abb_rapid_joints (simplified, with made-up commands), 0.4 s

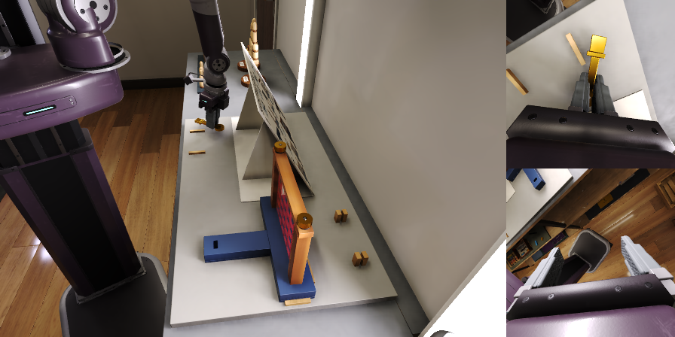R joints 12 -11 41 124 52 33 81, 318 -144 320, 16 40 -90, 67 -72 -20, 94. L joints 109 37 66 66 -37 16 -44, -82 484 52, -15 -8 -99, -50 87 0, 11. Torso joints 870. Base. Camera 749 143 602, -66 39 -64, 51 86 1
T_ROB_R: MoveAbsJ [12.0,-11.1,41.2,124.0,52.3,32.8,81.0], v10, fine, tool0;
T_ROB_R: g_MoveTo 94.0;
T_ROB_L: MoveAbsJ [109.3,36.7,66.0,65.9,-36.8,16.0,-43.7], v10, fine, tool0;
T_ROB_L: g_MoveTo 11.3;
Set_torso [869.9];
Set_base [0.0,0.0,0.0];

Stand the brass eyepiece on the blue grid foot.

T_ROB_R: MoveAbsJ [12.0,-11.1,41.2,123.9,52.3,32.9,81.0], v10, fine, tool0;
T_ROB_L: MoveAbsJ [101.7,19.3,72.3,78.5,-36.1,15.8,-36.7], v200, fine, tool0;
T_ROB_L: g_MoveTo 0.0;
